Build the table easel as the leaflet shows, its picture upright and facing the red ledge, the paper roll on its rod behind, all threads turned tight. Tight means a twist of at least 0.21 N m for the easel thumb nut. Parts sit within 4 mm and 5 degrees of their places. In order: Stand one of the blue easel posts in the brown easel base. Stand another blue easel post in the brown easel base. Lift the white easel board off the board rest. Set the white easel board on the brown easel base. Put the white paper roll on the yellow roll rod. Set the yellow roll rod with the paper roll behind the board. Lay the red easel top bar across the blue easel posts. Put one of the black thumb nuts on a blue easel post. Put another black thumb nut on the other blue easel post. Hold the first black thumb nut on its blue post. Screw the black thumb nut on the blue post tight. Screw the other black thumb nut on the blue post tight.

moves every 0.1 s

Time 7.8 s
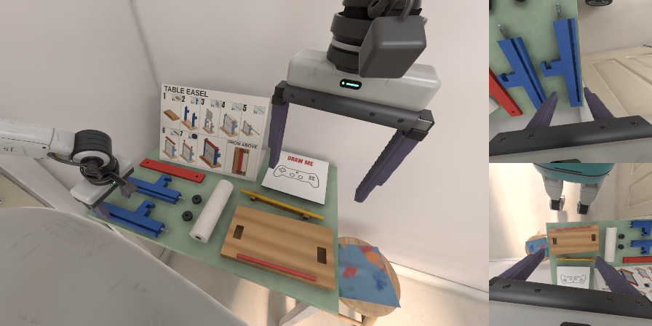C545 R529560299500600500413500550128e587502253 L403624328467594511467500406066e377516284

hold
L500508500
L500517500501500500500
L500521500
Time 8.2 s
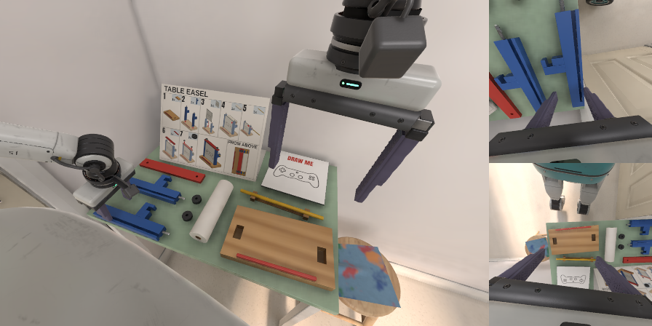C545 R529560299500600500413500550128e587502253 L403628328467594512467500406066e377518285

L500520500
L500515500
L500518500500500499460
L501518500500500498460
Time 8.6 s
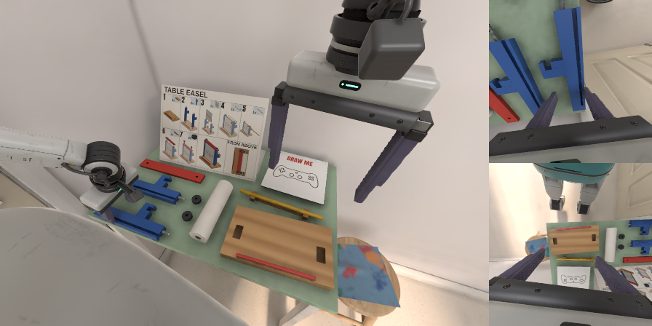C544 R529560299500600500413499550128e587503254 L402631329465593511467499406066e377522288

L501518500501500497460
L501518501503500497460
L502518506504500497460
L500518500502500497466
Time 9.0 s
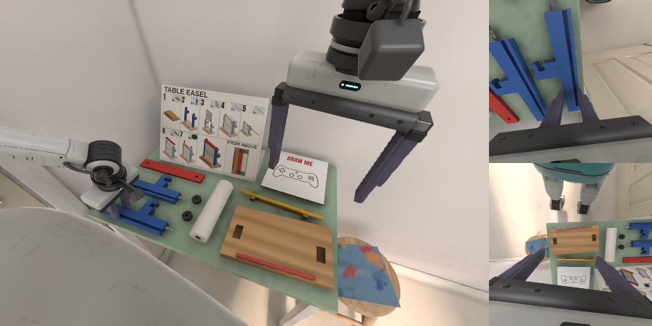C544 R529560299500600500413499550128e586503254 L402631329464593510467498406033e377522289

L500518500
hold
R498501502 L497502499499500500521
R498501502
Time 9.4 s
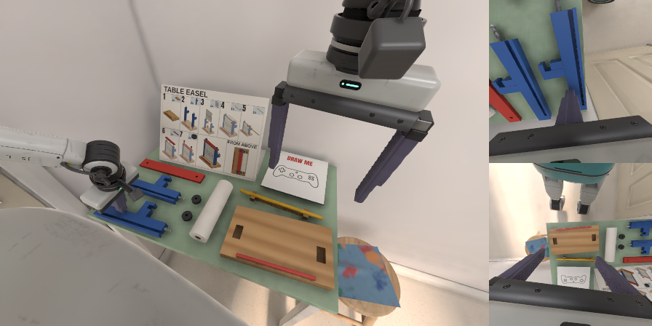C545 R529560299500600500413500550128e587502253 L403630329466593511467499406000e377521287

hold
hold
hold
hold
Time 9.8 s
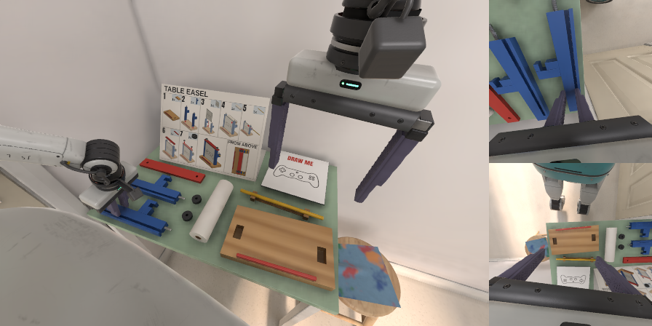C545 R529560299500600500413500550128e587502253 L402630329466593511467499406023e377521287

hold
L502492498499499500540
L505482494500499499540
L508478490500498499522
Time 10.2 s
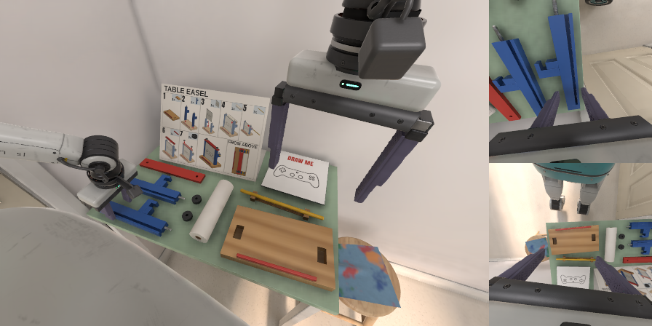C545 R529560299500600500413500550128e587502253 L403627327466593511467499405064e377518285

L511481486500498499500
L509490488500498499500
L505500492500498499500
L503507497
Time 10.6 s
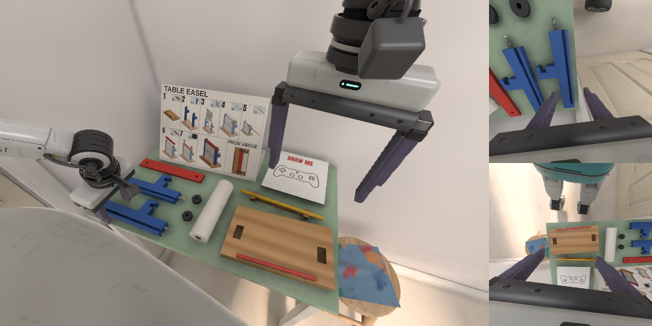C545 R529560299500600500413500550128e587502253 L407622323467594510470500405066e377515283

L501509499
L500506500
L500503500
L500501500
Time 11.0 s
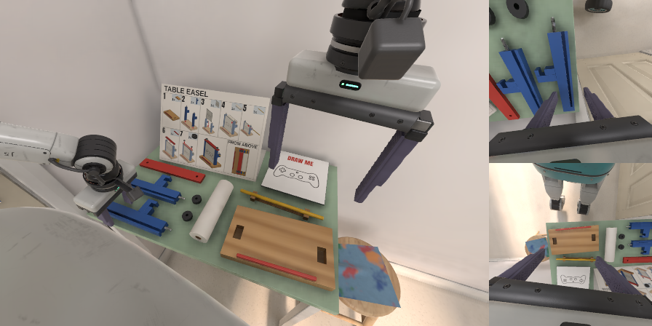C545 R529560299500600500413500550128e587502253 L407624322467594510470500404066e377517284

hold
hold
L501509503500501500500
L501517505500502500500
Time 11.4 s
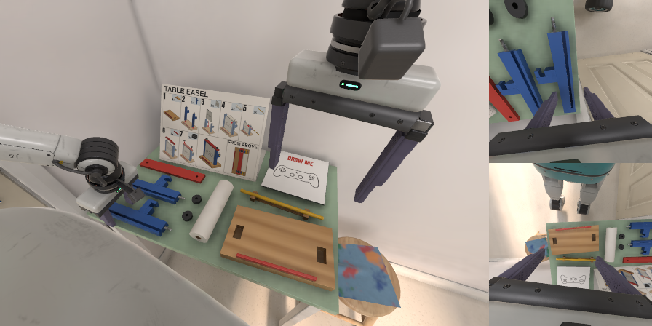C545 R529560299500600500413500550128e587502253 L408627323467594510469500405066e377518285

L501521506500503500500
L501520505501503500500
L501516504501502500500
L501510503
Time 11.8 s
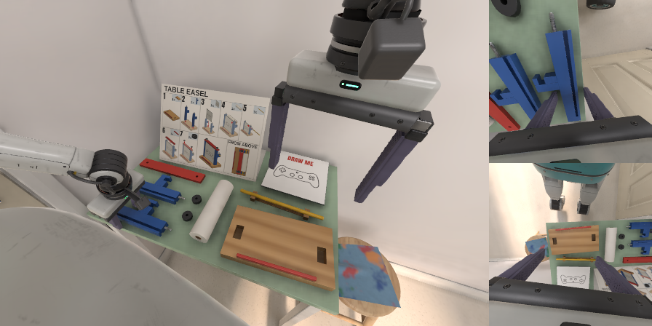C545 R529560299500600500413500550128e587502253 L408635325468594512466500406066e378524289

L500505502500501500500
hold
hold
L501500500500500500460
L501500500500500500460
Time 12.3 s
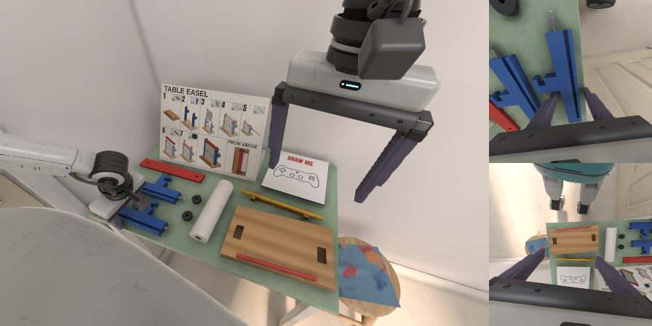C545 R529560299500600500413500550128e587503253 L408636326468594512465500406066e378525290

L500500500500500500460
L500500500500500500460
L500500500500500500490
L500500500500500500490
L500500500500500500490
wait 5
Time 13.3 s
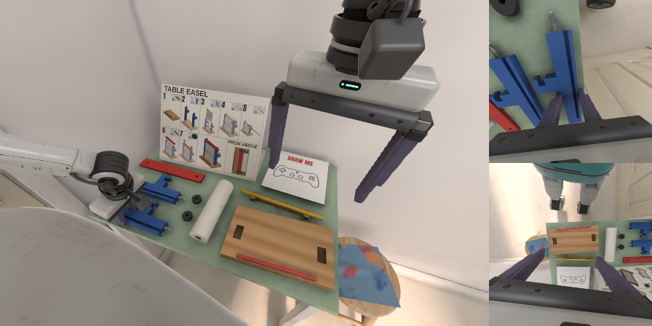C545 R529560299500600500413500550128e587502253 L408636326468594512465500406039e378525290

L500490500500500499500
L501480500500500498500
L504477498498500493500
L508478495496500487500
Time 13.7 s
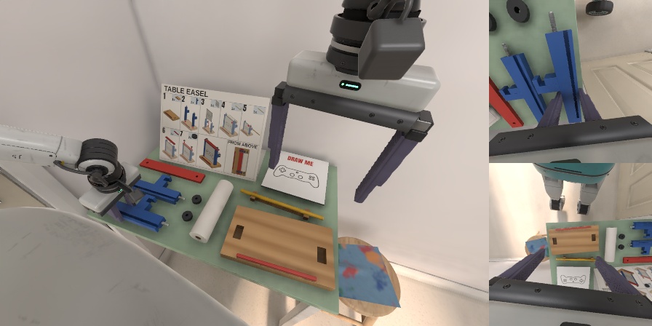C545 R529560299500600500413500550128e587502253 L409628325475596510465501406039e377518286

L512477492495500483500
L517476489495500482500e500475470
L522476488495500482500e499484472
L526476487494500483500e498490476
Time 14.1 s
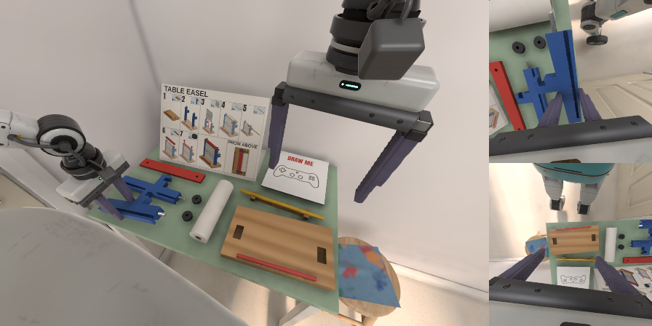C545 R529560299500600500413500550128e587503253 L417617320502600503466503406039e377507273

L531475486494499482500e497496478
L535475484494499482500e496502481
L539476484494500482500
L542477486493500482500
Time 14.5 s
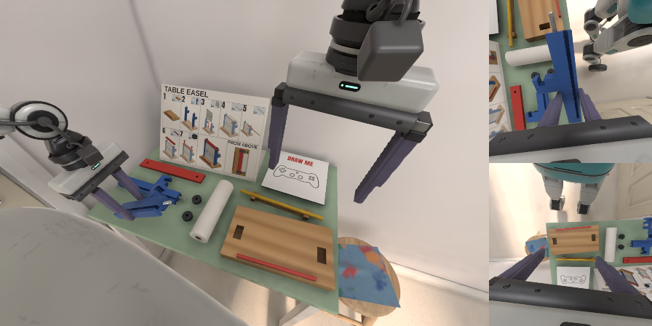C545 R529560299500600500413500550128e587503253 L433607314528596494467503406039e375507265

L545478487493500482500
L549479489494500482500
L552481490494499483500
L553482492494499483500
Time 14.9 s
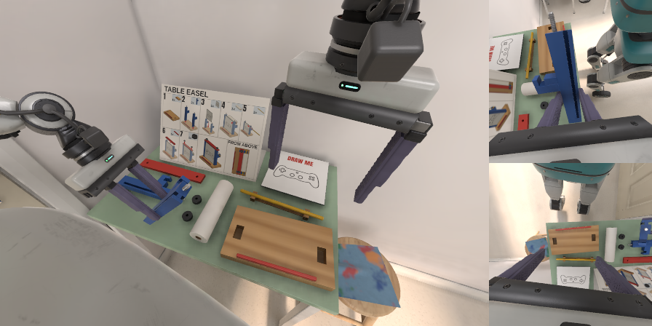C545 R529560299500600500413500550128e587503253 L455598309552584485469503405039e373512266

L554485494494500482500
L555488497494499482500
L554491500493499482500
L551494501494499482500
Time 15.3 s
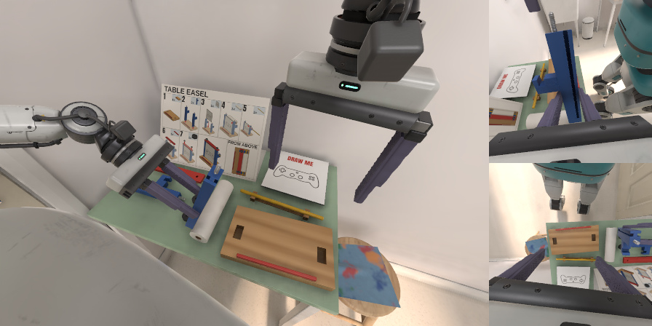C545 R529560299500600500413500550128e587503253 L479593308572566478470501405039e373523278

L547499503494499482500
L541503504494499483500
L532507504495499484500
L522511503495499486500
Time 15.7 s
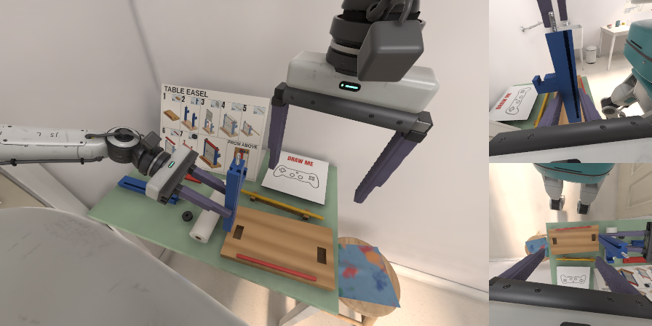C545 R529560299500600500413500550128e587503253 L495595309586543474471501404039e377535291

L512512501496499489500
L505512501498499493500
L501511500499499497500
L499511500
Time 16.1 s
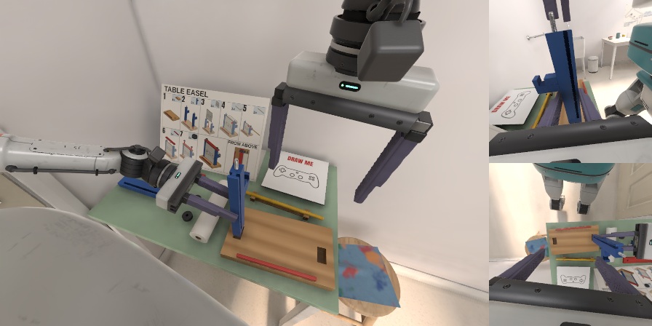C545 R529560299500600500413500550128e587503253 L498600309590534474472500404039e380540295

L500507500
L500502500
hold
hold
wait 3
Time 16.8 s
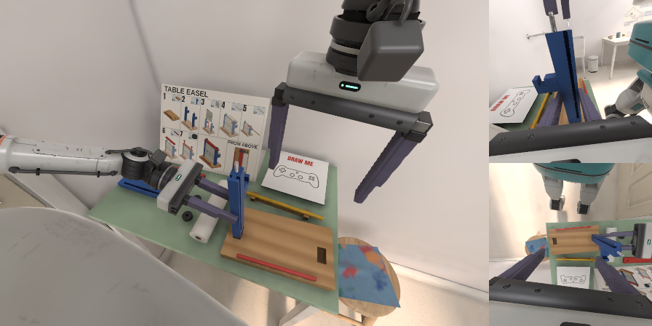C545 R529560299500600500413500550128e587503253 L498601309590534474472500404039e380540296

L500503501500500499500
L500506501
L500505500500501499500
L500504500
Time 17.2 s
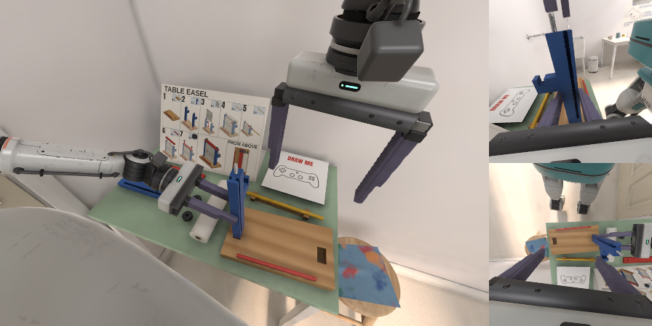C545 R529560299500600500413500550128e587503253 L498603310590533473472500404039e380541297

L500503500
L500503500
L500503500
L500503500
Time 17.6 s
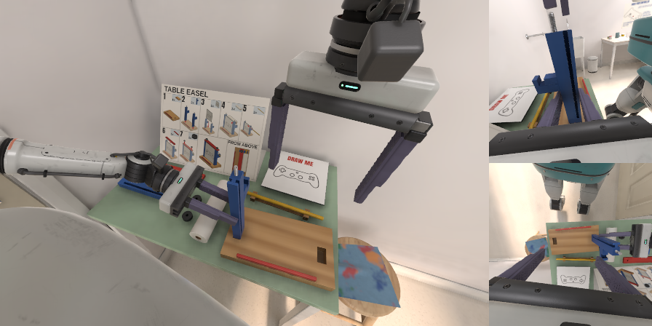C545 R529560299500600500413500550128e587503253 L498604310590533473471500404039e381542297

L500503500
L500504500
L500505500
hold
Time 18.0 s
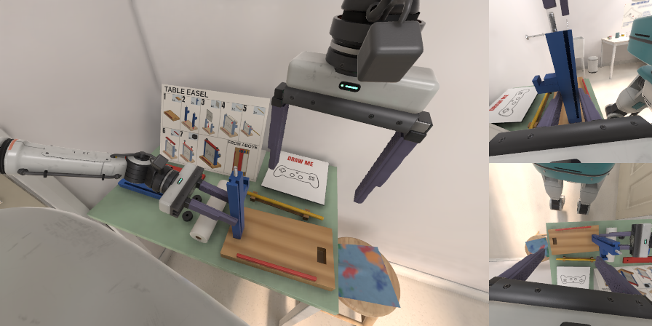C545 R529560299500600500413500550128e587503253 L498605310591533473471501404039e381542297

hold
L500503501
L500501501
L501499500
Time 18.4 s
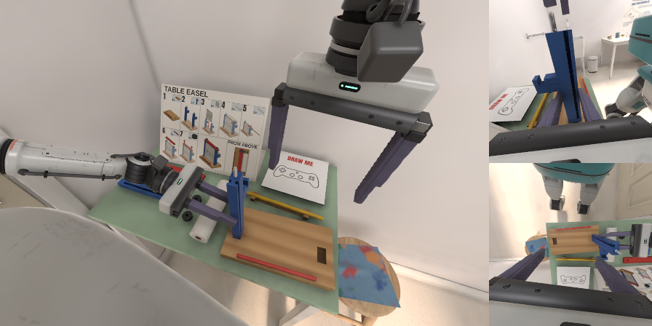C545 R529560299500600500413500550128e587503253 L497605310590533473471500404039e381542297

L502498498501500500500
L503499499
L503499500
L502499502
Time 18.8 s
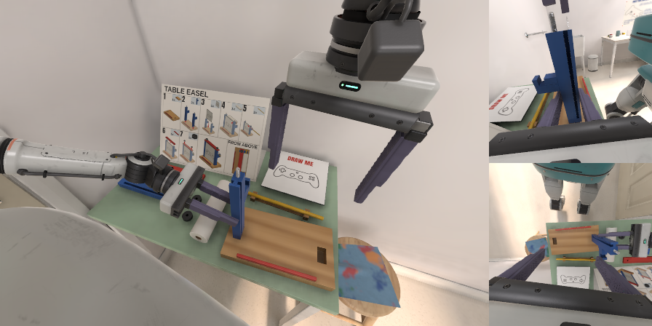C545 R529560299500600500413500550128e587503253 L498605309590535473472500404039e381542297

L501499503
L500501502
L500502500
hold
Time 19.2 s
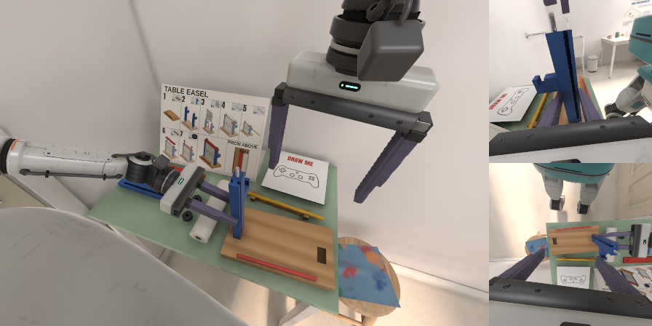C545 R529560299500600500413500550128e587503253 L498606310590534473471500404039e381543297

hold
hold
L501504501
L501508501
L500510501
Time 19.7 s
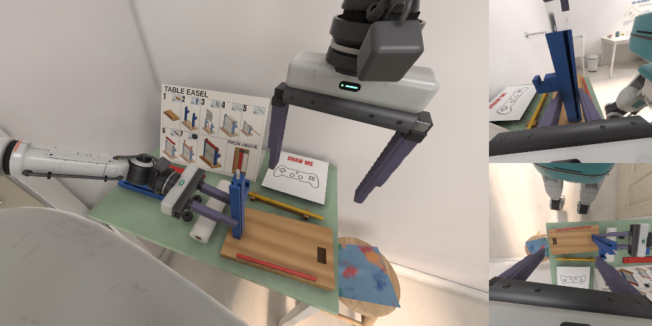C545 R529560299500600500413500550128e587503253 L498607310590534473471500404039e382543298

L500508500
L501506500
L501504501500500500523
hold
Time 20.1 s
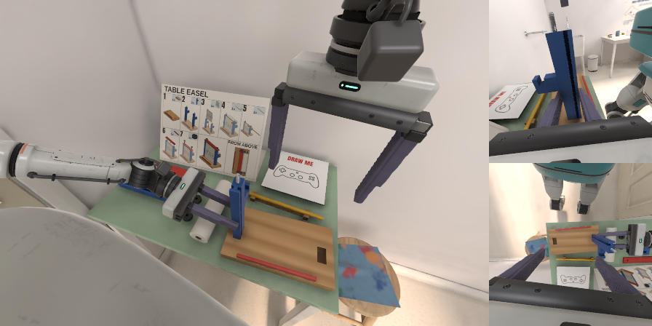C545 R529560299500600500413500550128e587503253 L498610310590534473471500404039e382545299

hold
hold
hold
L500500499
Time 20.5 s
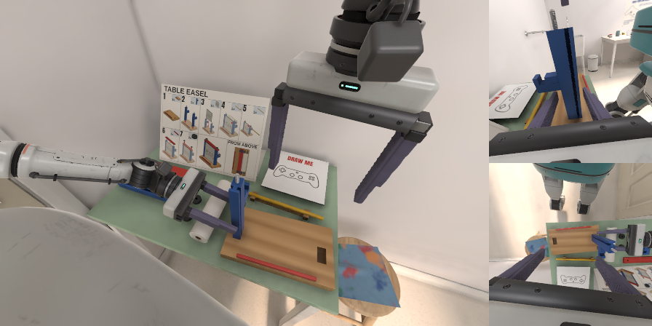C545 R529560299500600500413500550128e587503253 L498610310590534473471500404062e382545299

R501499499 L498499500
R507499496501502502500 L489496503
R514499492503504503500 L479492506
R518499489503504503500 L475491508501500502500
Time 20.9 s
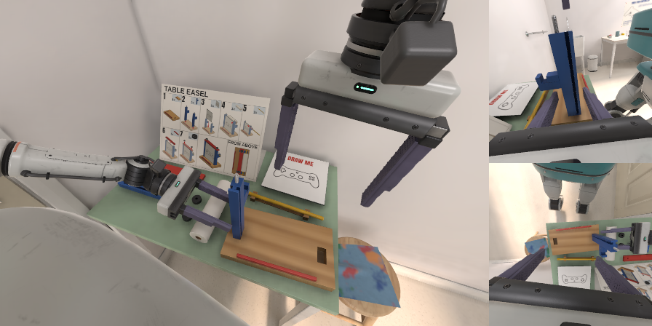C545 R532560297498600502415497552128e592503250 L493609311590534473472500404062e381542297

R519498489503504504500 L477494510502500505504
R521497488503505504500 L483500519503500510500
R524497486502505503500 L490506530504500515500
R525498485502505502500 L494511540505500517500
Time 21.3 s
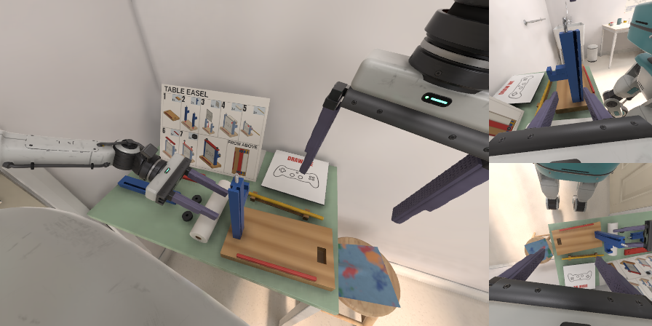C545 R541559292492599507419490558128e604505240 L486608320584548475471500404062e379538294

R526499486501504501500 L496514546506500517500
R526499487501503501500 L497515549505500517500
R525498487501503500500e516503476 L496515550505499517500
R523499488500503499500e511500479 L494515547506499517500
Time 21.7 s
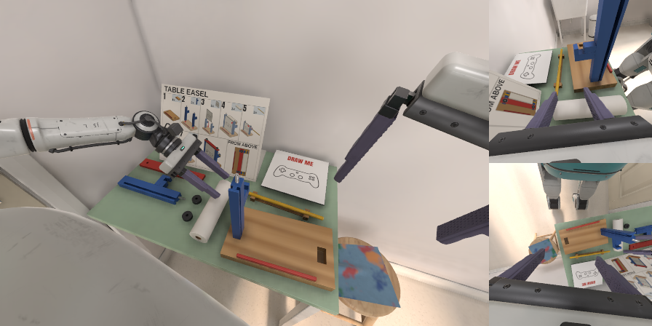C545 R552558286491599511422487562128e612507229 L484614341569569479471500404066e386546304

R520499489499502498500 L492514544506500517500e523508524
R518500491499501498500 L489512539506500517500e522505521
R516500492 L485510533506500517500e519502517
R512500494500501499500 L481509524506500517500
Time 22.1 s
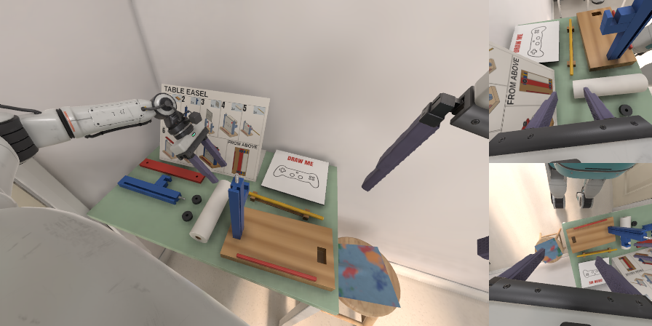C545 R561558282494599510423489563128e616508222 L479620358550586486471501404066e395549313

R508499495499501498500 L478505518506500517500
R506499496 L475503511505500518500
R504500498 L472501505505500518500
R503500499 L470499499506501517500
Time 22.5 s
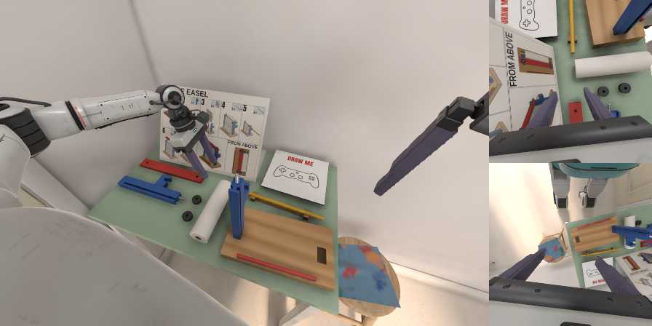C545 R564558280495599509424490564128e617508221 L468621363525597493470501404066e398548315

L468497494506501517500
L467497489505500517500
L466496486505500517500
L466496483505501517500
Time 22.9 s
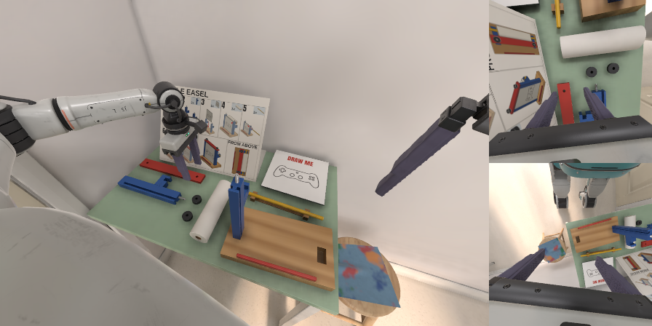C545 R564558280495599509424490564128e617508220 L454620359500600502470502405066e394545312

L467496480505501517500
L469496480505501517500
L472498481504500517500
L475501482504500517500
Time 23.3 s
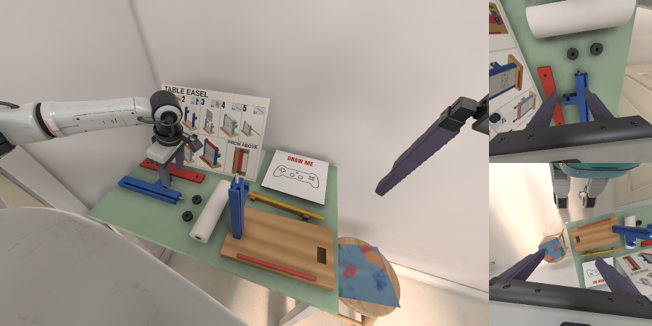C545 R564558280495599509424490564128e617508221 L440618351474596510468502405066e391544309

L479502485505501517500
L485503490505501515500
L491504494503501512500
L495507497502500509500
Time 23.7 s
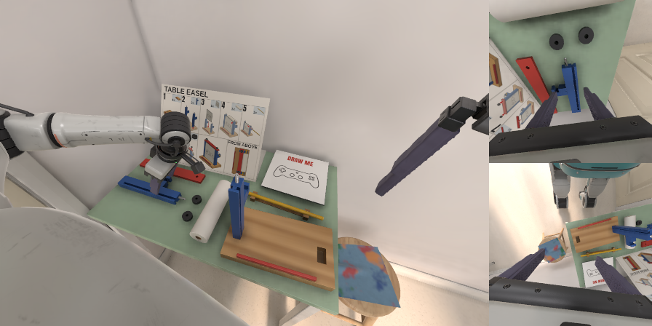C545 R564558280495599509424490564128e617508220 L433619346454587517466501406066e394546312

L497508499502500506500
L499509500501500503500
L499510500
L500507500
